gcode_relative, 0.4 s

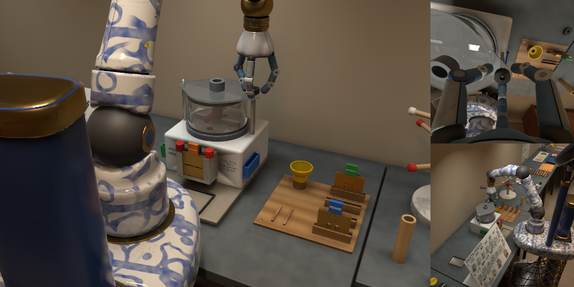R 478 -161 261, -1 1 -100, -57 -82 0, 37, tips 0 -27 146, 23 13 146, -23 14 146. Base. Camera -509 -299 654, 85 21 -48, 23 -97 -2

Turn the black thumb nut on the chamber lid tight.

G91 G1 X0.1 Y-0.1 Z-0.2 A-0.5 B0.1 C-47.8 S27.7
M100 (thumb) 0.0 5.1 0.2
M100 (index) -4.0 -2.0 -0.1
M100 (middle) 4.2 -1.6 0.2
